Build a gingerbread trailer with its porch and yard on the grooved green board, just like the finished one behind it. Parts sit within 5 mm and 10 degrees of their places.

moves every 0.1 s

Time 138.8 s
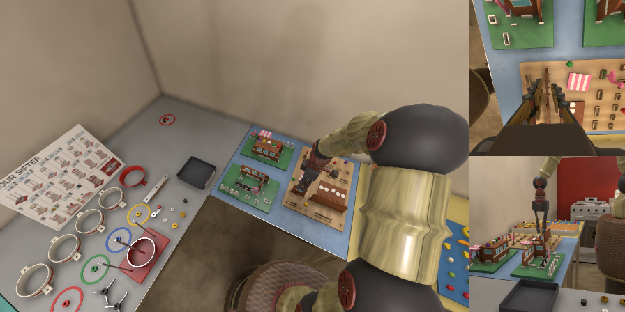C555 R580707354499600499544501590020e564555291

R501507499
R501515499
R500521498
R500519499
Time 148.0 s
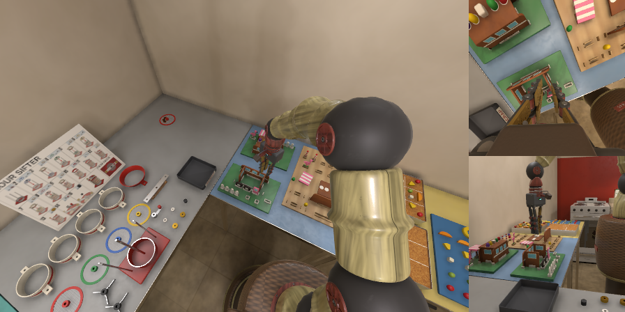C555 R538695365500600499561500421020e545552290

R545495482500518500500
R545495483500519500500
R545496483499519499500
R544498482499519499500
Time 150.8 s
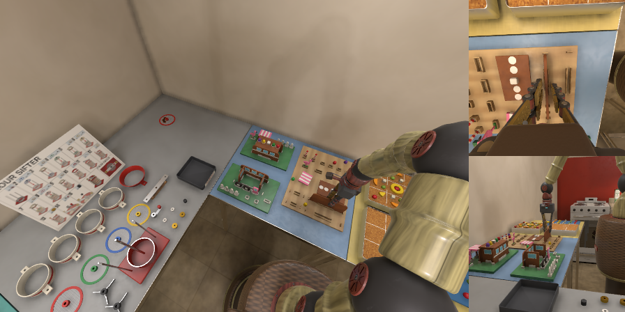C555 R613716337499600499456499410020e582559287

hold
hold
R499498499500500500487
hold
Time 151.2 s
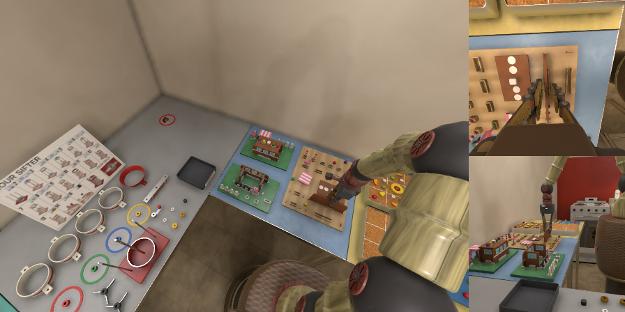C555 R613716337499600499456499410020e582560288

hold
hold
hold
hold
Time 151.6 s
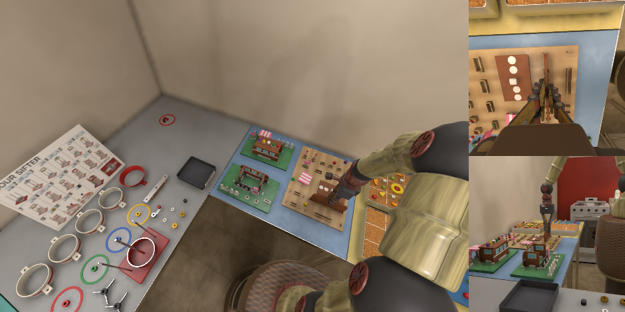C555 R612716337499600499456499410006e582560288

hold
hold
hold
hold
R499498499
hold
hold
R499499499
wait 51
R499490499
R498480499500499500500
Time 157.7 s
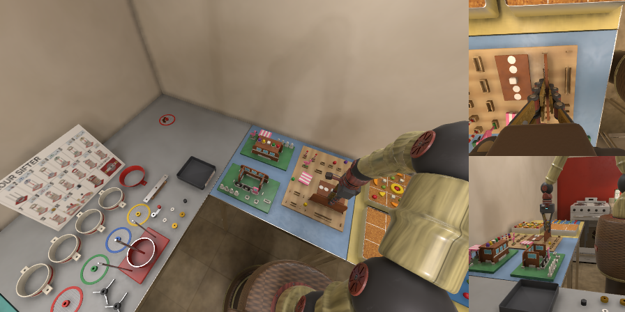C555 R612714337499600499456499410006e582559287

R493471501500494500500
R486469502500488500500
R481473504500483500500
R479479505500481500500
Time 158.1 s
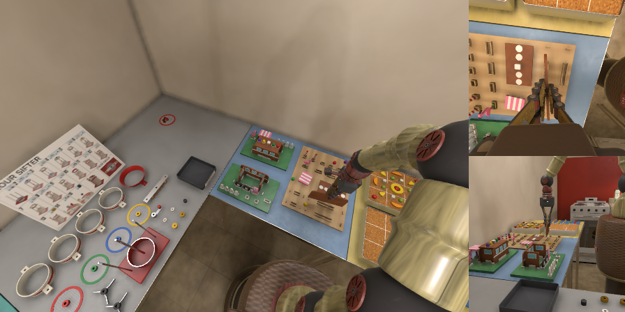C555 R607703339499600499473499404006e576553282

R478485506500480500500
R478487505500480500500
R478488504500480500500
R478488504500480501500
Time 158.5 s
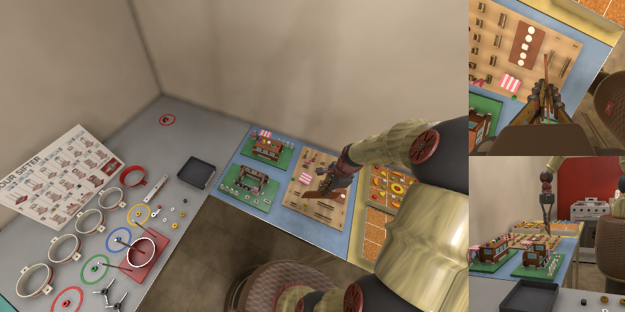C555 R598698341500600499501499400006e570550279

R479489505500480501500
R479491505500480501500
R479491505500481500500
R478491504500481500500
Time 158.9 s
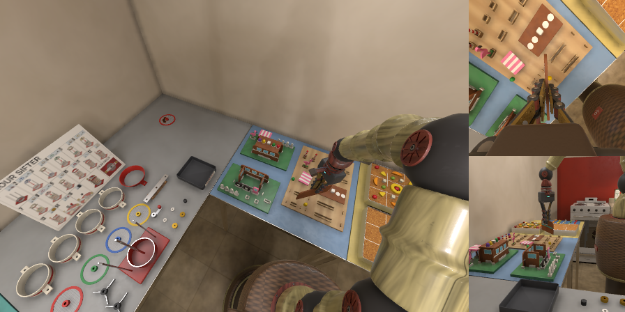C555 R590695343500600499526499403006e566548278

R478491504501480501500
R479492504501480501500
R480492505500480500500
R479492505500480500500
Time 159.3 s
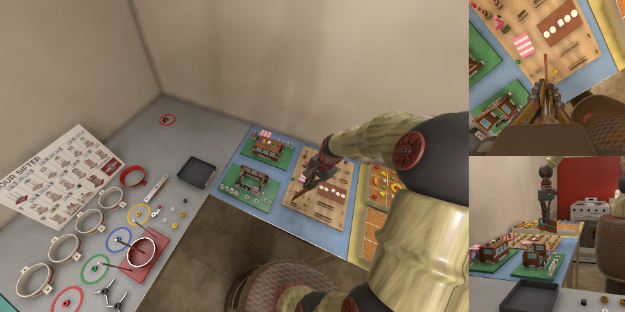C555 R580692346501600499555499417006e561546277

R479492505500480501500
R479493504500481501500
R479493504500481501500
R479493504500480500500
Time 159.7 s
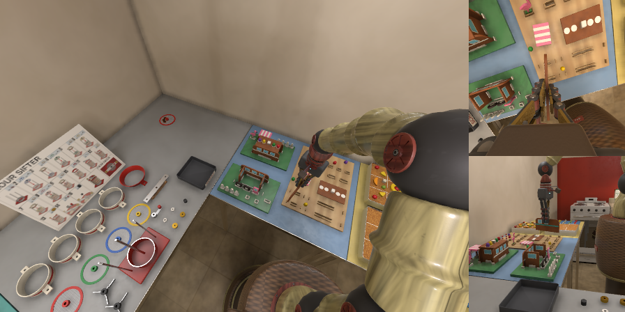C555 R572690347500600499574499433006e558545276

R479493505500480500500
R480494505500481501500
R480494504500481501500
R480494504500480501500
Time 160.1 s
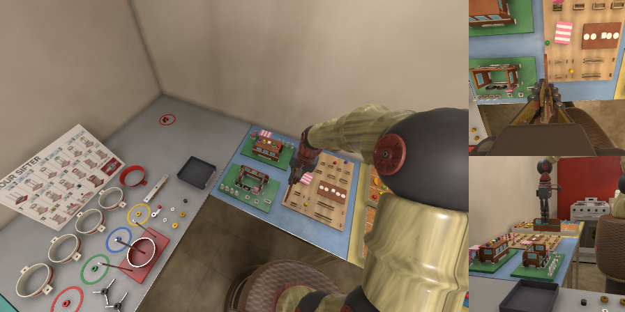C555 R564688350500600499590499456006e554545276

R479494504501480501500
R479495504501480501500
R479495504500480500500
R480495504500480500500
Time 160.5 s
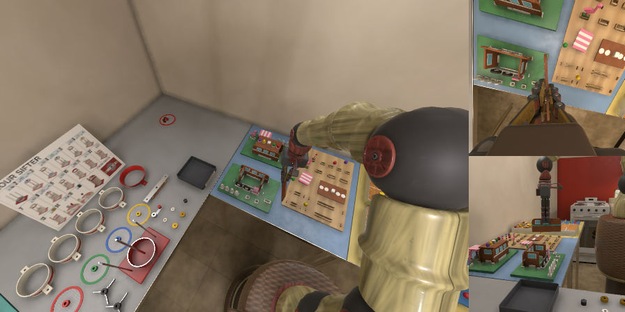C555 R555687352500600499599499484006e551545277

R480495505500481500500
R480495504500481501500
R479495504500480501500
R479496504500480501500
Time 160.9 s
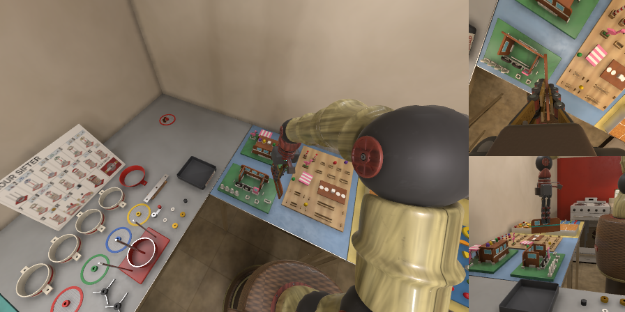C555 R546685354500600499599500512006e548545277

R479496504500480500500
R480497504500481500500
R480497504500481501500
R480498505500480501500
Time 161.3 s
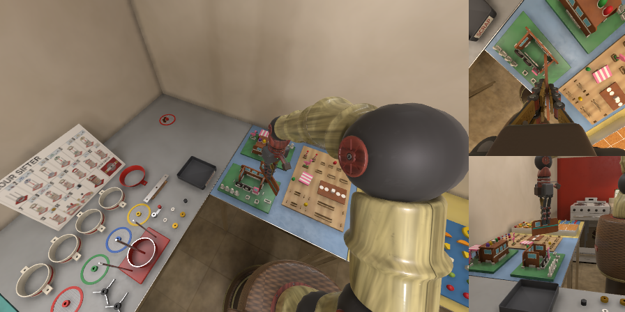C555 R536684357500600499591500542006e545545279

R480498505500480501500
R479498504500480500500
R479498504501481500500
R479499504501480501500
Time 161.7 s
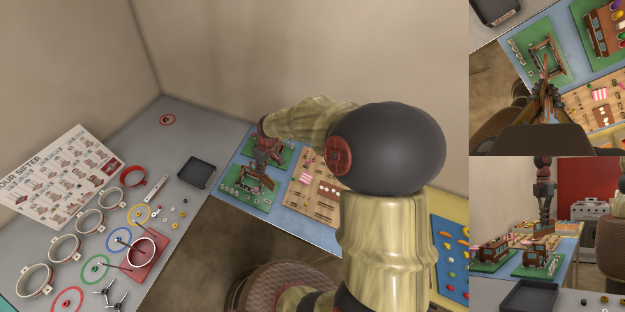C555 R529685359501600499577500564006e541546280

R480501504500480501500
R480502504500480501500
R480505505500481500500
R481509504500482500500
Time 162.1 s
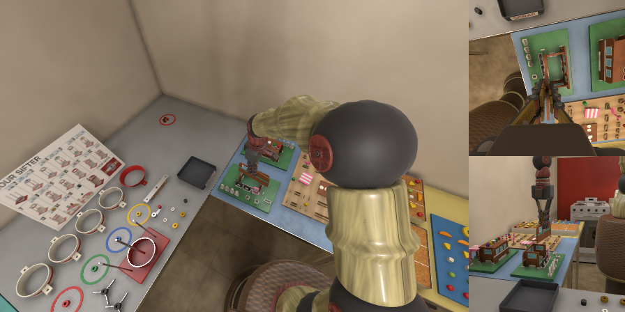C555 R519687361501600499553500585006e538548284

R486518502500487500500
R493526501501492501500
R499531499
R501532498
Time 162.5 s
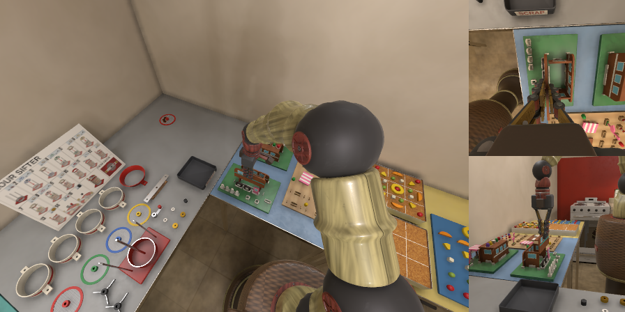C555 R516698362501600499544500590006e535553290

R501532498
R501530499
R501523499
R501514499500500500500
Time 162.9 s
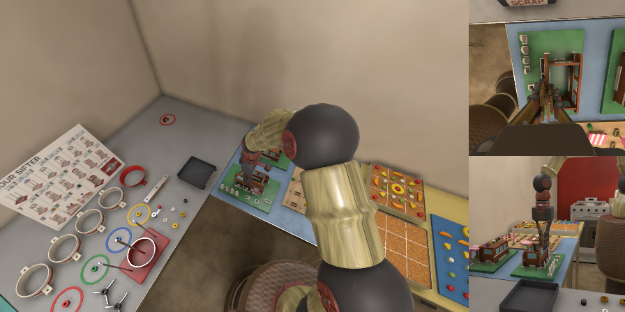C555 R516710362500600499544500590006e533559296

R500505499
hold
R501498498
hold
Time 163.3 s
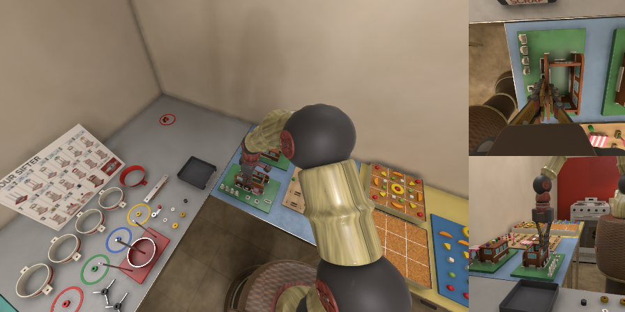C555 R516711362501600499544501590006e533560297

hold
hold
R501498499
hold
R502498499
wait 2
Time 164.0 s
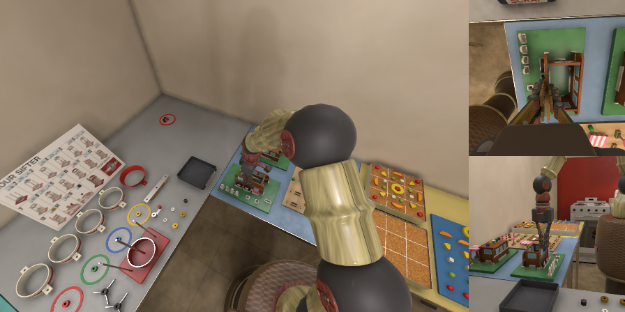C555 R516711362500600499544501590006e533560297

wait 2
R501500500
R502501501
R502502500
R501503499
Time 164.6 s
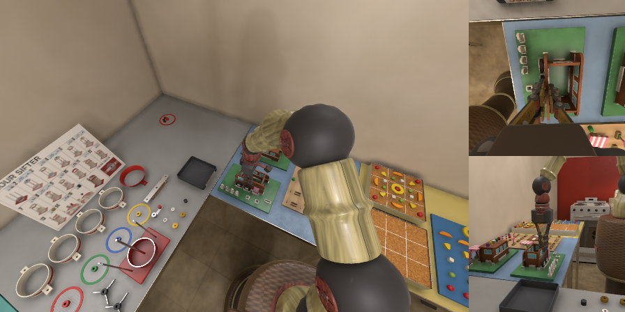C555 R517712362500600499544501590006e533561298

R500503498
R500503499
R501503499
R501503499
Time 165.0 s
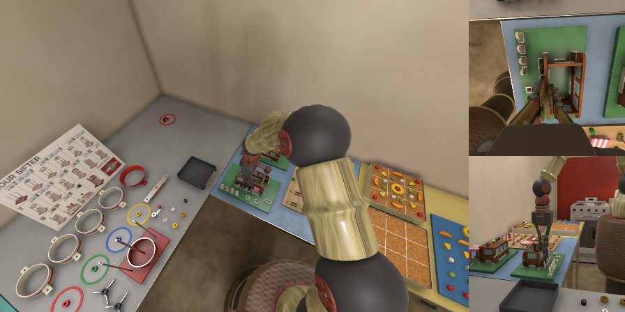C555 R517715362501600499544501590006e533562299

R501503499
R501502499
hold
hold
R501500498500500500510
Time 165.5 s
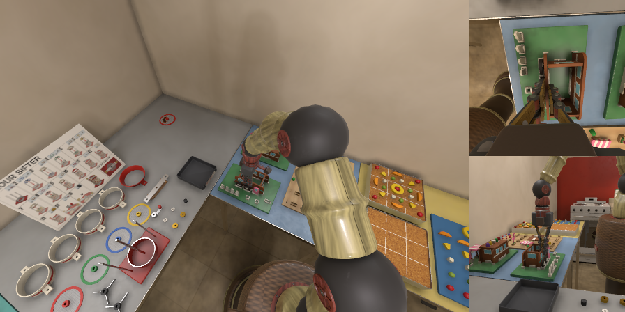C555 R517716362500600499544501590006e532563300

hold
hold
hold
hold
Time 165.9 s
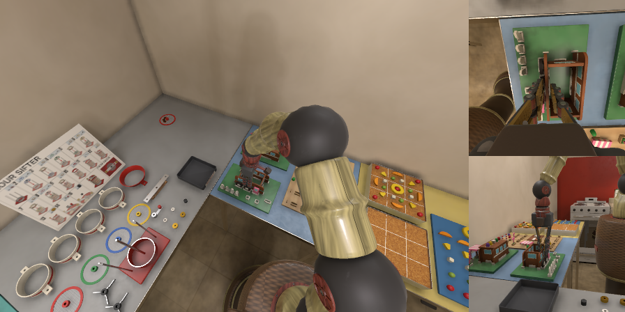C555 R517716362501600499544501590016e532563300

R500497499
hold
hold
hold
R501490499500500500506
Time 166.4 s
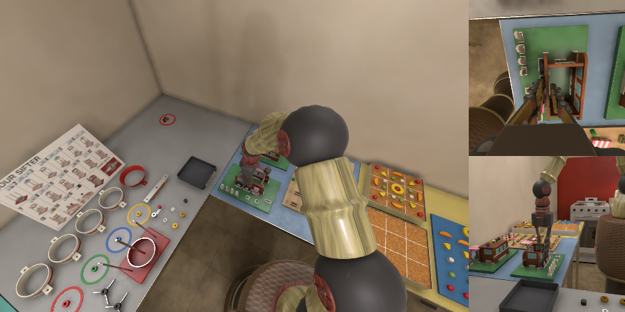C555 R517716362501600499544501590016e532563300

R501481499
R501470499
R504465500
R520466508
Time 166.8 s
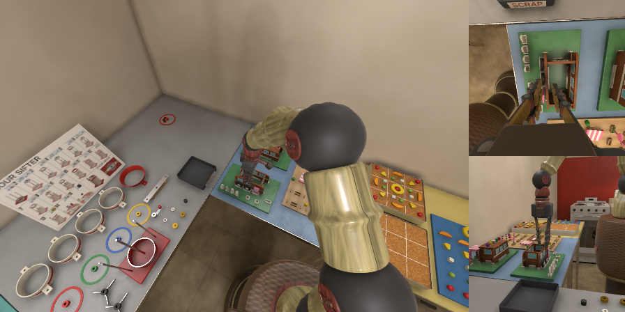C555 R517706362501600499544500590022e534558295

R538473516
R549482521
R551487523
R551490522
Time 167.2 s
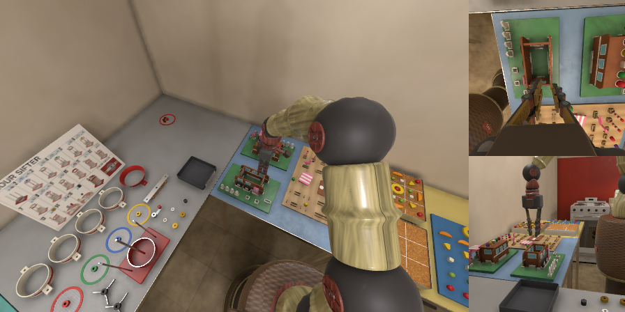C555 R534698371500600499544501590022e542556295

R551492521
R552494521501500500500
R552496522
R552498522
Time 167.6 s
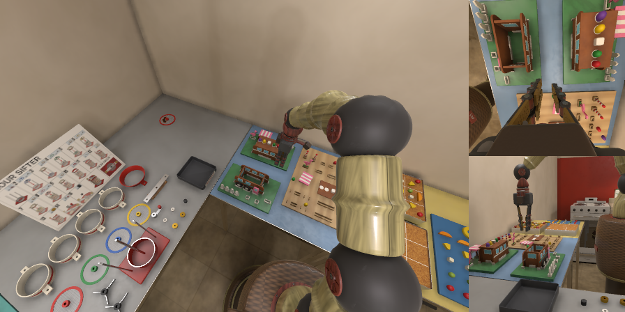C555 R557695381499600499544501590022e552558300

R552499522
R552500522
R552501522
R551503522
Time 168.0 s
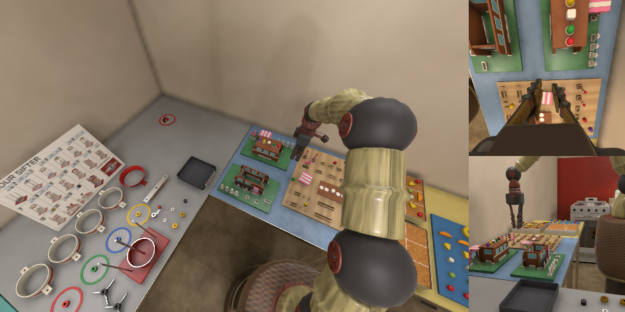C555 R578696391499600499544502590022e562564306

R551504522
R551506522
R551508521
R549511521
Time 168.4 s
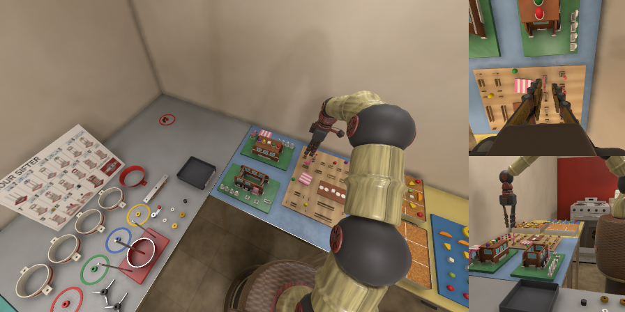C555 R599700400499600499544502590022e572574314

R546515519
R537519515
R526521510
R512518505
